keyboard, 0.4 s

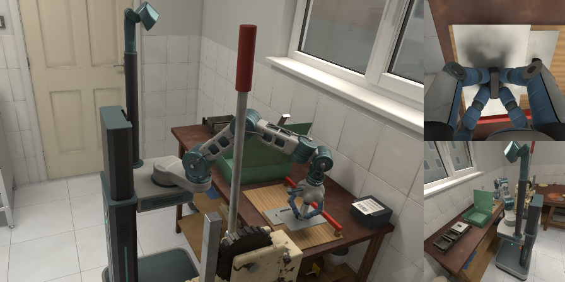R 413 807 1029, -4 99 10, 38 -8 92, 23, tips 0 -21 156, 21 0 156, 0 21 156, -21 0 156. Base. Camera 915, 4 45 89, 100 -8 0

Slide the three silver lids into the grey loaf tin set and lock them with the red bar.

> a49 r81 w28 k5 l2 x15
